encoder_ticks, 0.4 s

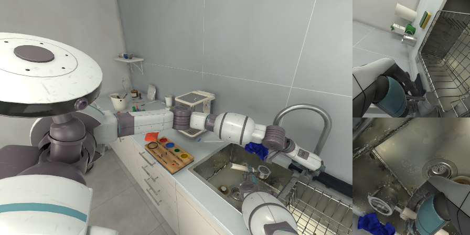R joints 99 24 -113 82 -25 -9 -66, 852 134 -18, 60 78 18, 6 18 -98, 16, tips 22 41 152, 34 78 155, 9 78 154. L joints 100 19 -83 68 49 -37 -11, 996 -53 114, 60 17 -78, -43 89 -13, 9, tips 21 -43 153, 34 -73 154, 9 -72 155. Torso joints 484. Base. Camera 267 -399 696, 26 85 -45, 95 -32 -5
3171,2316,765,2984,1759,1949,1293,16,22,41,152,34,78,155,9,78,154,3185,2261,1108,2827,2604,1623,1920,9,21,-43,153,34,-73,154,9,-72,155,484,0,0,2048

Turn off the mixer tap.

3172,2316,763,2985,1758,1946,1292,1,27,84,131,30,51,144,7,57,144,3190,2256,1104,2820,2614,1613,1909,7,21,-44,153,32,-68,153,9,-72,155,484,0,0,2048
